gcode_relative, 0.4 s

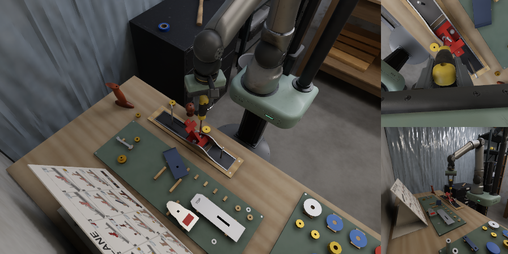R 410 -43 1028, 0 0 -100, 82 -58 0, 31. Base. Camera 846 237 1639, -46 -34 -82, -62 78 3

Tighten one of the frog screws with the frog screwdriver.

G91 G1 X-0.2 Y1.1 Z-2.0 A-0.2 B-0.3 C34.6 S21.6
